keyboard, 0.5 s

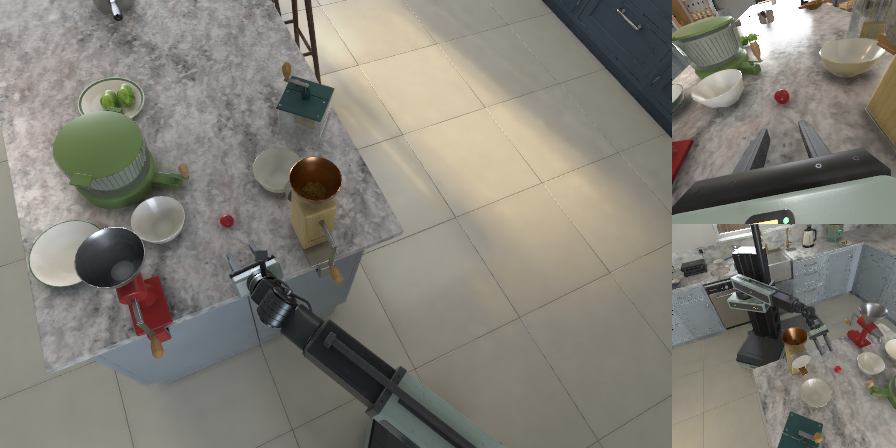R -140 1055 454, -40 58 71, 87 0 49, 50. Camera 1097, 8 88 46, 100 -9 0

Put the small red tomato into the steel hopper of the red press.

> a39 f7 w76 k2 l2
